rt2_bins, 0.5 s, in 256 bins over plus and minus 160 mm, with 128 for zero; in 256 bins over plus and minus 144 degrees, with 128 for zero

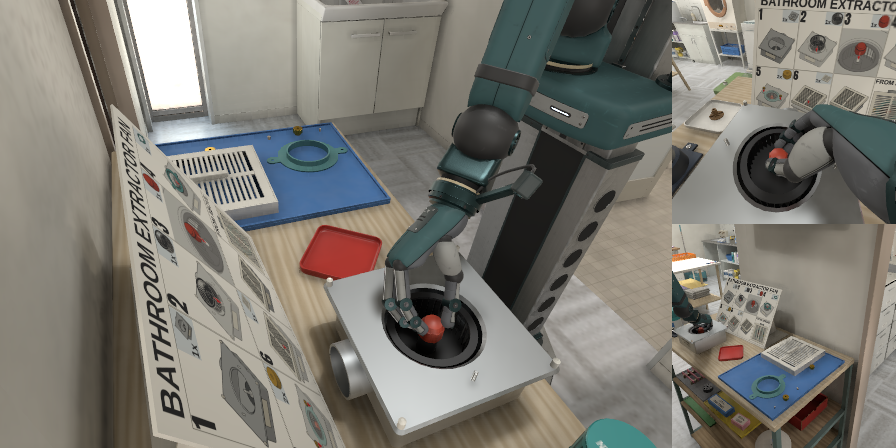R 567 317 82, 4 59 -81, 96 -23 -12, 18, tips 19 29 124, 21 61 125, 4 64 125. Base. Camera 837 544 496, -38 -67 -64, -89 45 5

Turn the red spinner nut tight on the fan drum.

0 128 128 128 123 127 133 165 127 118 129 128 138 129 128 138 129 128 128 128
